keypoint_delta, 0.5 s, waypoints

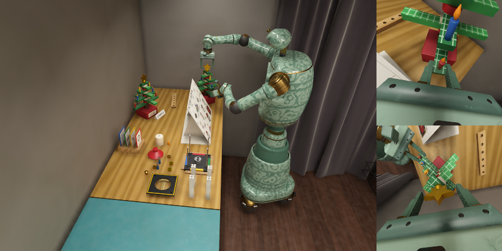R 154 852 2096, 0 100 -1, -100 0 10, 80. L 211 1062 1996, -38 64 67, 87 1 49, 29. Base. Camera 1954, 0 56 83, 100 0 0

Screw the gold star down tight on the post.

R501500500438501556562500442 L499500500491500494509500504 B500500500
